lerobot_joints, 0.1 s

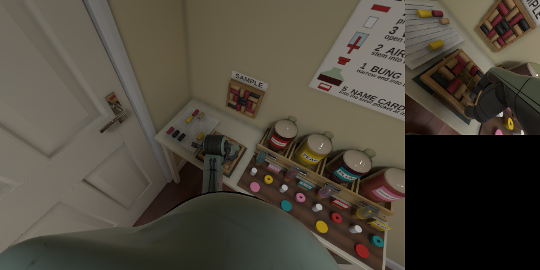R joints -17 -1 125 -20 -102 17, 480 63 52, -20 -13 -97, 96 -20 -17, 9, tips 19 36 149, 21 77 150, 8 53 87, -13 49 79. Torso joints 552. Base. Head 21 55. Camera 97 26 802, 54 21 -82, 36 -93 0
{"j1.pos": -17.1, "j2.pos": -0.6, "j3.pos": 124.6, "j4.pos": -20.4, "j5.pos": -102.2, "j6.pos": 16.6, "grip.pos": 8, "thumb_x.pos": 19.4, "thumb_y.pos": 36.4, "thumb_z.pos": 148.7, "index_x.pos": 20.5, "index_y.pos": 76.8, "index_z.pos": 150.4, "middle_x.pos": 8.3, "middle_y.pos": 52.7, "middle_z.pos": 86.5, "ring_x.pos": -13.2, "ring_y.pos": 48.5, "ring_z.pos": 79.4, "t1.pos": 552.3, "forward.pos": 0.0, "left.pos": 0.0, "turn_left.pos": 0.0, "pan.pos": 21.3, "tilt.pos": 54.9}

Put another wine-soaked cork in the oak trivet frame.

{"j1.pos": -19.6, "j2.pos": 1.3, "j3.pos": 125.1, "j4.pos": -18.7, "j5.pos": -102.8, "j6.pos": 12.5, "grip.pos": 9, "thumb_x.pos": 19.4, "thumb_y.pos": 35.5, "thumb_z.pos": 149.0, "index_x.pos": 20.4, "index_y.pos": 77.2, "index_z.pos": 150.6, "middle_x.pos": 7.4, "middle_y.pos": 52.4, "middle_z.pos": 89.9, "ring_x.pos": -13.2, "ring_y.pos": 48.8, "ring_z.pos": 79.2, "t1.pos": 552.3, "forward.pos": 0.1, "left.pos": 0.0, "turn_left.pos": 0.0, "pan.pos": 21.3, "tilt.pos": 54.9}
